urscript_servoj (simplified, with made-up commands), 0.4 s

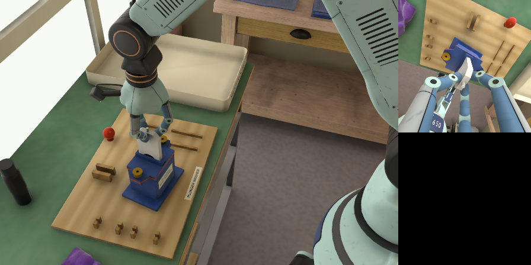R joints -15 24 105 -5 42 96, 454 122 195, 1 -1 -100, 22 -98 2, 16, tips 0 -14 147, 15 9 148, -14 9 148. Torso joints 271. Base. Camera 4 525 814, 42 -55 -72, -79 -62 1
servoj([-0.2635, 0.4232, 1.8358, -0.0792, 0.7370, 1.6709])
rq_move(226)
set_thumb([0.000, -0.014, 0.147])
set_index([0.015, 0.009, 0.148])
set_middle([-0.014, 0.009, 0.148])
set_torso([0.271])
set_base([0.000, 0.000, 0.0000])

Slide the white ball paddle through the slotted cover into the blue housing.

servoj([-0.2598, 0.5103, 1.8547, -0.0891, 0.6302, 1.6806])
rq_move(253)
set_thumb([0.000, -0.006, 0.143])
set_index([0.008, 0.003, 0.144])
set_middle([-0.008, 0.003, 0.144])
